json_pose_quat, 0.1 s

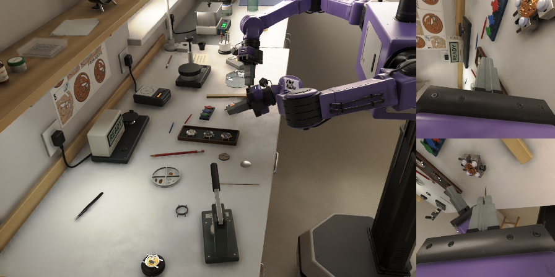R 503 -114 991, -1 61 -79, -55 -66 -51, 2. L 557 28 954, 92 10 -38, -38 0 -92, 0. Base. Camera 446 1188 1674, 14 -80 -58, -99 -14 -4
{"right": {"position": [0.503, -0.114, 0.991], "rotation": [0.310, -0.906, 0.272, 0.098], "gripper": 0.002}, "left": {"position": [0.557, 0.028, 0.954], "rotation": [0.424, -0.605, 0.568, -0.362], "gripper": 0.000}, "base": [0.000, 0.000, 0.000]}

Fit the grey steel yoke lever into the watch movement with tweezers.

{"right": {"position": [0.508, -0.111, 0.994], "rotation": [0.276, -0.880, 0.359, 0.141], "gripper": 0.000}}
